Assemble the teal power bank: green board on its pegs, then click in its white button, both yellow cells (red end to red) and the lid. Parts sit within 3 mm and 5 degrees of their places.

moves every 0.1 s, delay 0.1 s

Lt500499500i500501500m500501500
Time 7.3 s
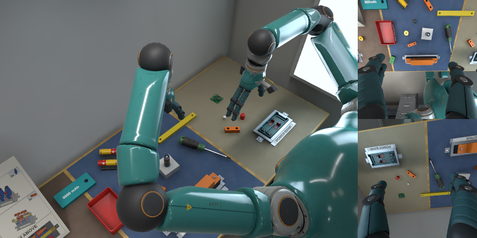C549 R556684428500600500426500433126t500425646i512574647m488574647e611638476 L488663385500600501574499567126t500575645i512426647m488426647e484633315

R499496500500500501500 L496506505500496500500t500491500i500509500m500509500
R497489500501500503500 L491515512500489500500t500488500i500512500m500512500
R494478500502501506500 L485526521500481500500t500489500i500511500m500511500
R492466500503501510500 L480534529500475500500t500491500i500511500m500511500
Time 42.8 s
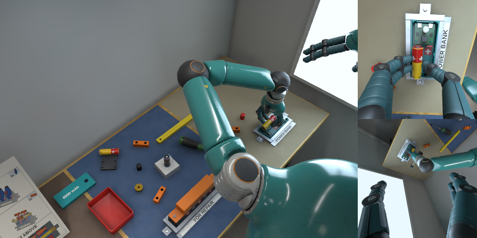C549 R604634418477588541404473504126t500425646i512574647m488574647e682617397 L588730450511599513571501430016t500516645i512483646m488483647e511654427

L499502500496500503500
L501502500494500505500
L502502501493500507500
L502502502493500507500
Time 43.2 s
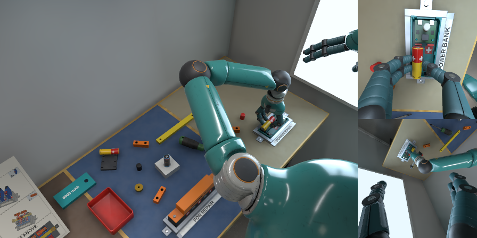C549 R604634418477588542404473504126t500425646i512574647m488574647e682617397 L587732449507599508571501430016t500516645i512483646m488483647e513655428

hold
L500501500499500501500
hold
hold
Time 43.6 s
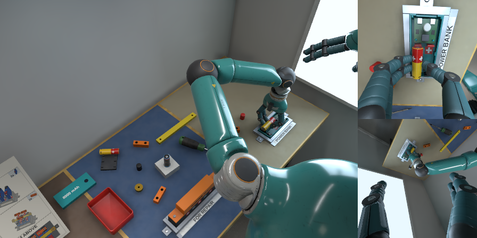C549 R604634418477588542404473504126t500425646i512574647m488574647e682617398 L588732450500600502571501430016t500516645i512483646m488483647e517656430

hold
Lt500493498i500505499m500506499
Lt500498499i500502499m500502499
Lt500501500i500499500m500499500
Lt500502500i500498500m500498500
Lm500498500
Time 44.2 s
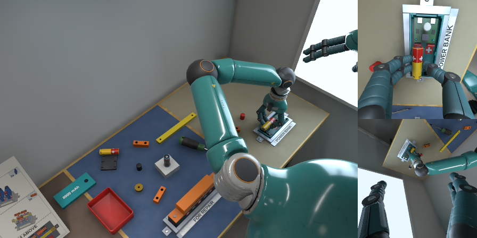C549 R604634418477588542404473504126t500425646i512574647m488574647e682617398 L588732450500600502571501430018t500518646i512482646m488483647e517656430

hold
Lt500501500i500501500
hold
Lt500501500i500501500
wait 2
L500496500t500494500i500505500m500505500
L500491500
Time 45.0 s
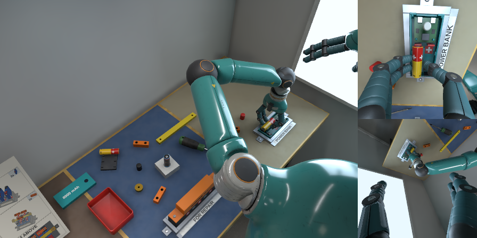C549 R604634418477588541404473504126t500425646i512574647m488574647e682617397 L588732450500600502571501430021t500520646i512482646m488481647e517656430

L500490500i500505500m500505500
L500493500499499501500t500495500i500505500m500506500
L500496500t500497499i500502499m500503499
Lt500488495i500508497m500509497
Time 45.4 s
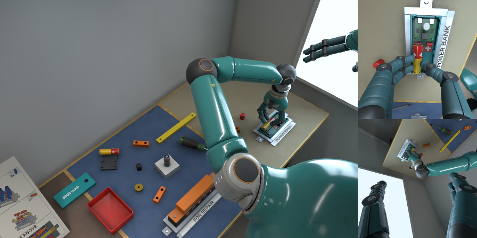C549 R604634418477588542404473504126t500425646i512574647m488574647e682617397 L587729450500600501572501430010t500514646i512487647m488486647e517654429

L501500500t500496499i500502499m500503499
L500502500t500491497i500507498m500507498
L500504501t500505503i500499502m500498502
L500506501t500505502
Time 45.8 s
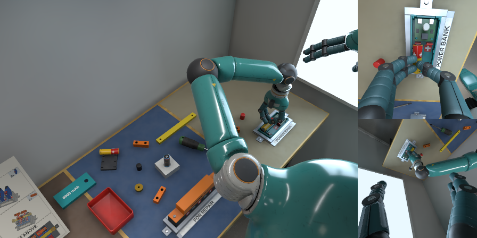C549 R604634418477588542404473504126t500425646i512574647m488574647e682617397 L588729450499600501572501430000t500506643i512492645m488492645e518654429

L500507500i500497502
L500508499
L500509499t500503501m500499500e502502501
L500511499t500504501e502502501
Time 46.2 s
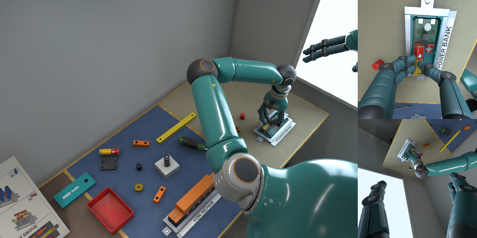C549 R604634418477588542404473504126t500425646i512574647m488574647e682617398 L588730450500600501572501431001t500509644i512490646m488490647e518655430

L500512499t500504502
L500511499t500504502
L500509499t500505502
hold
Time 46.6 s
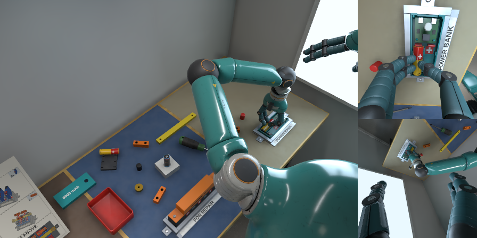C549 R604634418477588542404473504126t500425646i512574647m488574647e682617398 L588732450500600501572501431003t500509644i512489647m488489646e518655430

L500505499t500505503
L500499499t500506503
L500493499t500502501i500502499m500502499
L500490500t500496498i500504499m500504499
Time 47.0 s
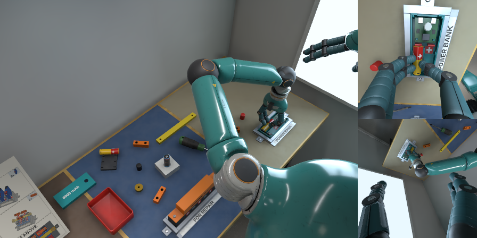C549 R604634418477588541404473504126t500425646i512574647m488574647e682617398 L588732450499600501572501431006t500513646i512489647m488489647e518655430

L500491500t500498499i500501500m500501500
L500495500
hold
Li500499500
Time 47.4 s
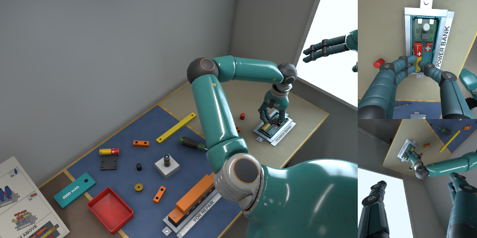C549 R604634418477588542404473504126t500425646i512574647m488574647e682617397 L588728450500600501572501430002t500511645i512491646m488491646e518653429

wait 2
R500498500500500501500 L495488499500498500500t500509500i500491500m500491500
R501496501 L488476497500495500500t500517500i500483500m500482500
R501492501500501502500 L470475494501486500500t500517500i500483500m500482500
R502490501501502504500 L451482489500477500500m500488500e455485476
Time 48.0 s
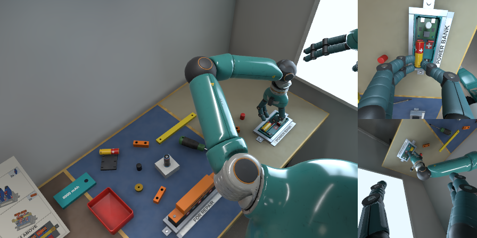C549 R604633418477588541404473504126t500425646i512574647m488574647e682617397 L585723449500600501574501433016t500518645i512484646m488484646e515651428

R502488502501502505500 L439488487500473500500i500494500e447489469
R502486502500502505500 L437491486500471500500e447493464
R503485502500502505500 L436493486499470501500e449499461
R504485502501502505500 L436495486499471501500e452502457
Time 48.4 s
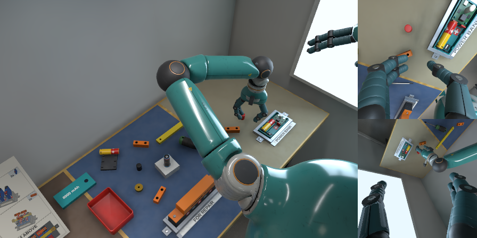C549 R605628419472586543406466507126t500425646i512574647m488574647e684617396 L561717444500600502594501466039t500529645i512473647m488473647e493646415

R503486502501502505500 L436497486499471501500e455504453
R503488501501502504500 L436497486500471500500e461506450
R502492500500501503500 L436498486500471500500
R502495500 L436499486500470501500
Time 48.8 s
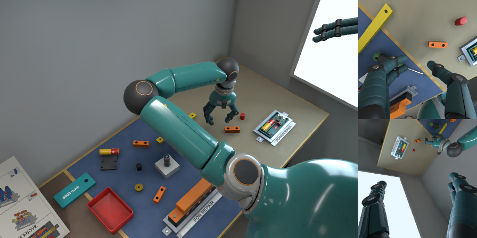C549 R606622420468583545409460509126t500425646i512574647m488574647e685616395 L533715439500600500600500509040t500529645i512472647m488472647e473648395

R501497501500500501500 L436499486499470501500
L436500487499471501500
L436501486500471501500
L436502486500471501500
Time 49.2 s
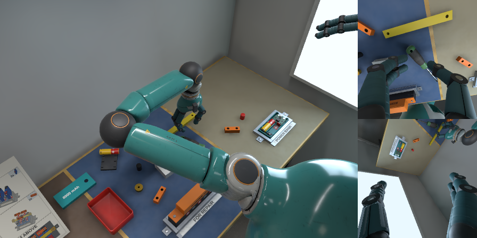C549 R606620420466583545410458509126t500425646i512574647m488574647e686616394 L506715433500600500586500551040t500529645i512472647m488472647e462653372

L436502487500471501500e494510462
L436503487500471501500e496511466
L437504486500471500500e498509471
L437506486500471500500e500505477
